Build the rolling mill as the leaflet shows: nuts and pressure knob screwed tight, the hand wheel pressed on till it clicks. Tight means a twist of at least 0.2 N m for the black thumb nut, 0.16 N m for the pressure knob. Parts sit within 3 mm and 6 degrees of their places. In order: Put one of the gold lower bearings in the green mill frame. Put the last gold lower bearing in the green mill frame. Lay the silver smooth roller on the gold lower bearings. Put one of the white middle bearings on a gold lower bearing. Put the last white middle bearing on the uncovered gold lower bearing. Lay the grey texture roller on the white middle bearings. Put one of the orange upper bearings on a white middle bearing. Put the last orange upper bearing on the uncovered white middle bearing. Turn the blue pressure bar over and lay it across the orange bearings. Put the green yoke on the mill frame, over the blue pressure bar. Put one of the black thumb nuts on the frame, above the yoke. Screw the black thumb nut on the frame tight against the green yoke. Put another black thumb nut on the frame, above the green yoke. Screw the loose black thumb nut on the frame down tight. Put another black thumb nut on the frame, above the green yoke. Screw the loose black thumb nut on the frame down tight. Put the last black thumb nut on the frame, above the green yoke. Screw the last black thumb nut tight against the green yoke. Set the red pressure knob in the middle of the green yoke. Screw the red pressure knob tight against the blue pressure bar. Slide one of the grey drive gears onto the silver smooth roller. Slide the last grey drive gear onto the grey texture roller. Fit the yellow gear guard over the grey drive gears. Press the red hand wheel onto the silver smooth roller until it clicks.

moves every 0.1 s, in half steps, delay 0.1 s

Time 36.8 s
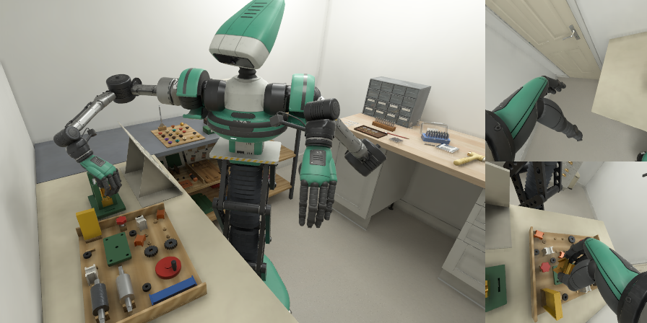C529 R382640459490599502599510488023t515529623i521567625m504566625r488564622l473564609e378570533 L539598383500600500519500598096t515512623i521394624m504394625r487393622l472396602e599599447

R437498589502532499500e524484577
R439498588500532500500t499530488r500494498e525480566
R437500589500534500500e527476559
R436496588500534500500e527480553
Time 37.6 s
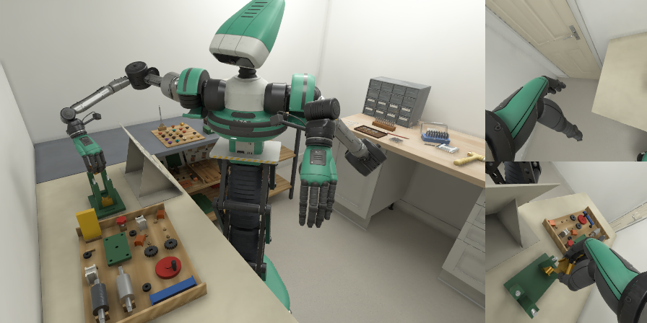C529 R355641497494600506581508442023t515529624i521567625m504566625r487565622l473564609e389562560 L539598383500600500519500598096t515512623i521394624m504394625r487393622l472396602e599599447

R443504578500530500500
R454510566500524500500
R473508539500514500500
R491502514501506502500
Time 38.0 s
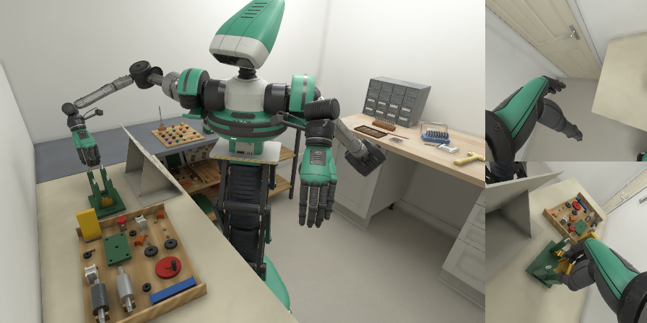C529 R344642512496600506568507427023t515528624i521567625m504566625r487565622l473564609e392562564 L539598383500600500519500598096t515512623i521394624m504394625r487393622l472396602e599599447

hold
hold
R502498499
hold
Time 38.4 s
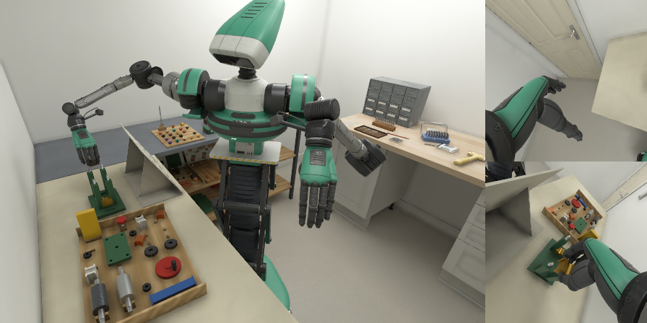C529 R343642513496600507567508426023t515528624i521567625m504566625r487565622l473564609e392562565 L539598383500600500519500598096t515512623i521394624m504394625r487393622l472396602e599599447

R500500500
R500508500497504500500
R503518500494510500500
R503528500
R501534502t499530488r501493497
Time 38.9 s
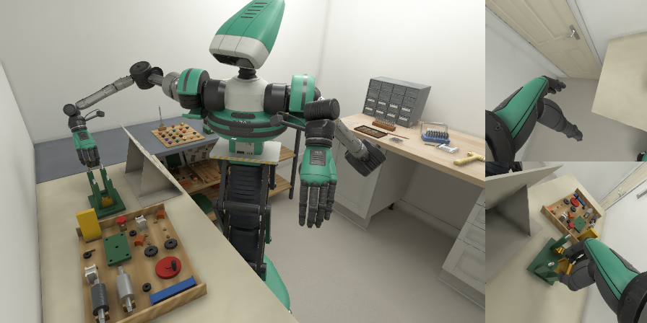C529 R344645512496600505565506424023t514528624i521567625m504566625r487565622l473564609e392563565 L539598383500600500519500598096t515512623i521394624m504394625r487393622l472396602e599599447

R500528500
R500518500
R502512499
R503510500
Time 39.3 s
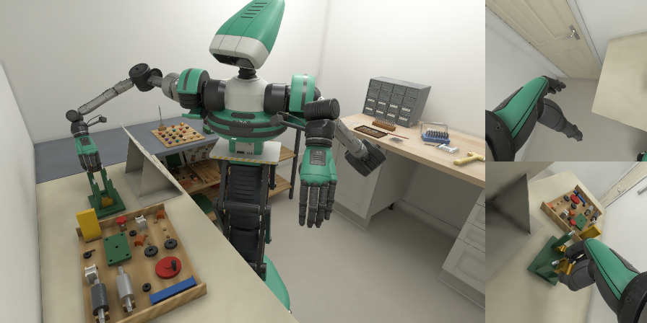C529 R344651513496600505564506423023t514528624i521566625m504566625r487565622l473564609e391565564 L539598383500600500519500598096t515512623i521394624m504394625r487393622l472396602e599599447

R500506500
hold
hold
R500512500
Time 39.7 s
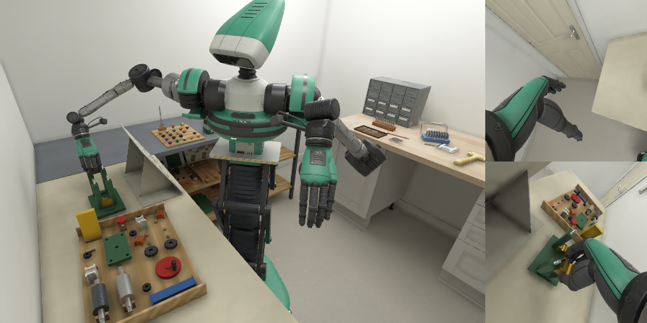C529 R344652513496600505564506423023t514528624i521566625m504566625r487565621l473564609e391566564 L539598383500600500519500598096t515512623i521394624m504394625r487393622l472396602e599599447

R500526500
R500538500
R500542500
R500544500
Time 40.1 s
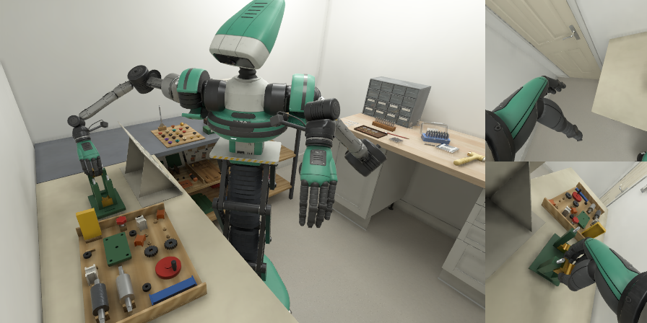C529 R344657513496600505564506423023t514528624i521566625m504566625r487565621l473564609e390567562 L539598383500600500519500598096t515512623i521394624m504394625r487393622l472396602e599599447

R500542500
R500536500
R500526500
R500514500
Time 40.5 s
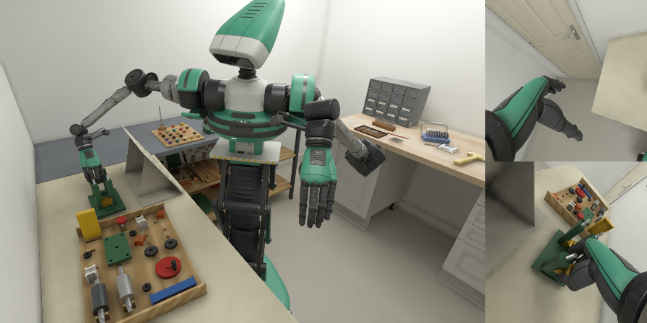C529 R344666513497600505564506423023t514528624i521566625m504566625r487564621l473564609e388571559 L539598383500600500519500598096t515512623i521394624m504394625r487393622l472396602e599599447

hold
hold
hold
R500498500t500516496i500491498m500496499r501497499
R500498500500498500500t501500500i500499500m500499500r500499500
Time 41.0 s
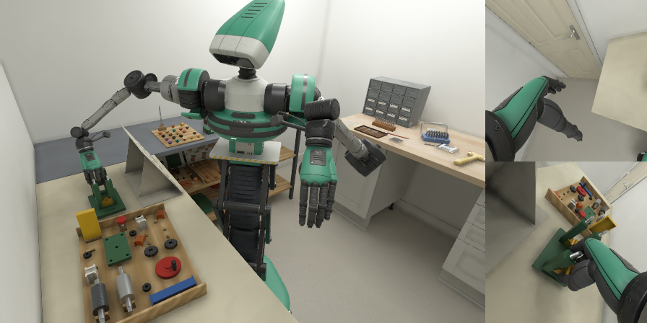C529 R344668513496600505564506423023t514528624i521566625m504566625r487564621l473564609e387572558 L539598383500600500519500598096t515512623i521394624m504394625r487393622l472396602e599599447

R500492500t500499500i500501500m500501500r500501500l500501500
R500484500500500500500t499499500i500502500m500502500r500502500l500502500
R501472502500502500500t499499500i500502500m500503500r500503500l500503500
R501460502t500493500i500506500m500507500r500508500l500511500
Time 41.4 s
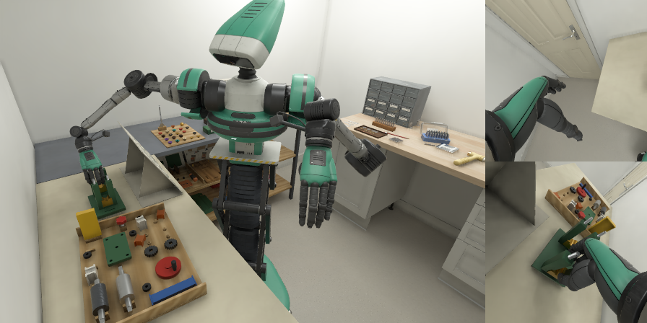C529 R344667512496600505564506424026t514527624i521568626m504567625r487565621l473564609e387571559 L539598383500600500519500598096t515512623i521394624m504394625r487393622l472396602e599599447

R500438500t501492500i500506500m500506500r500509500l500511500
R500422500t501494500l500509500
R500414500m500502500
R500420500
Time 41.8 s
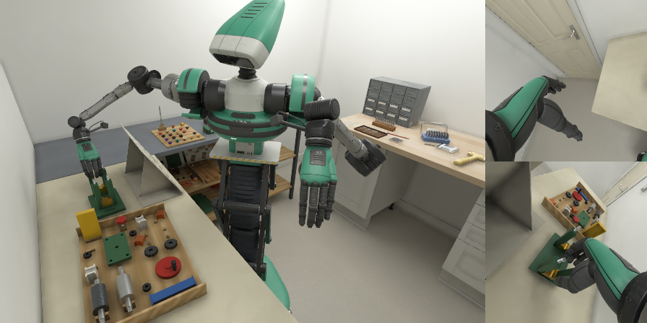C529 R344655513496600504564506423040t515519624i521574626m504574625r487575622l473576609e390567563 L539598383500600500519500598096t515512623i521394624m504394625r487393622l472396602e599599447

R500448500
R500480500
hold
hold
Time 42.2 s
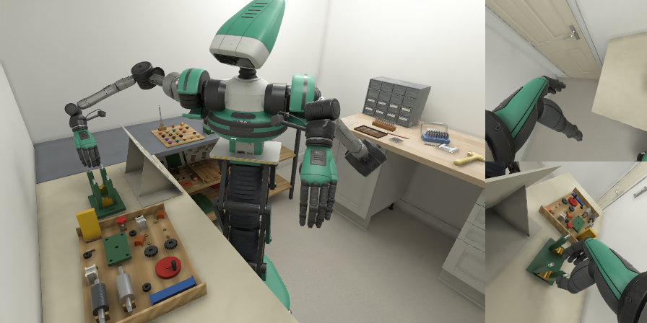C529 R344644513496600505564506423041t515518624i521575626m504575625r487575622l473577609e393563566 L539598383500600500519500598096t515512623i521394624m504394625r487393622l472396602e599599447

hold
R502476499
R502450499
R500438500
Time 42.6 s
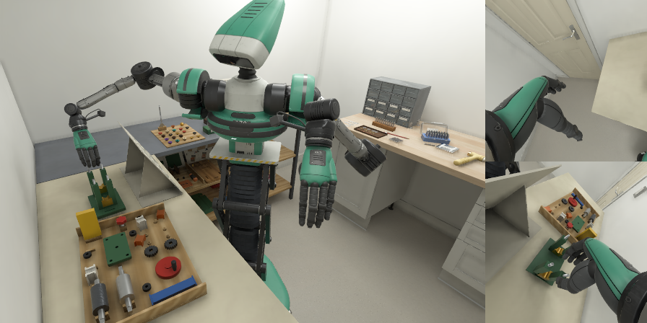C529 R344642512496600505564506423041t515518624i521575626m504575625r487576622l473577609e393563566 L539598383500600500519500598096t515512623i521394624m504394625r487393622l472396602e599599447

R500444500
R500466500
R500488500
hold
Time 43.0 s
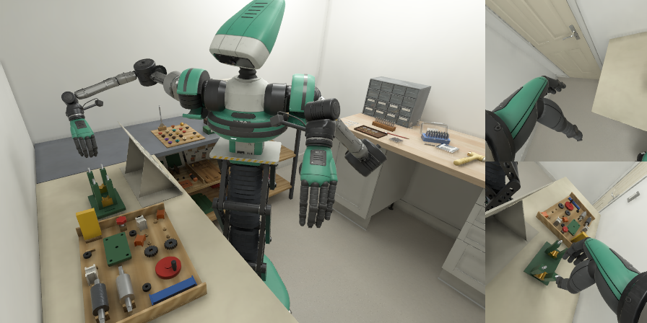C529 R344631512496600505564506423041t515518624i521575626m504575625r487576622l473577609e395560568 L539598383500600500519500598096t515512623i521394624m504394625r487393622l472396602e599599447

hold
B502502500
B508508500
B517517499
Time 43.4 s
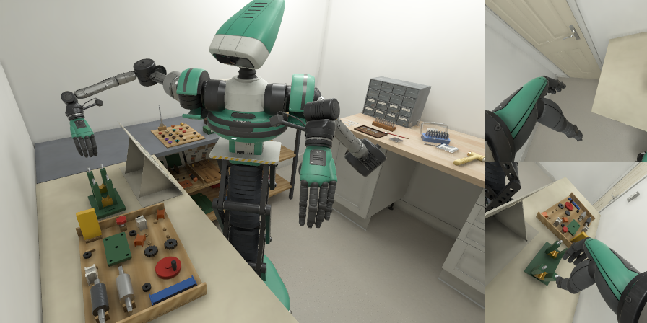C529 R344632512496600505564506423041t515518624i521575626m504575625r487576622l473577609e395560568 L539598383500600500519500598096t515512623i521394624m504394625r487393622l472396602e599599447

B526526498
B533533498
B538538498
B541541498
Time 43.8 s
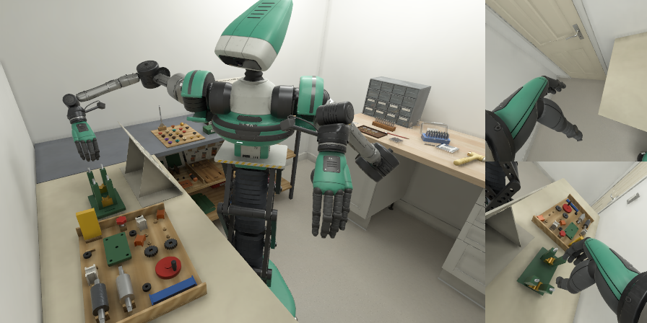C529 R351632502497600504564505423041t515518624i521575626m504575625r487576622l473577609e403560557 L546597372501600500519500598096t515512623i521394624m504394625r487393622l472396602e607599435

B542542498
B539540498
B535535498
B529529498
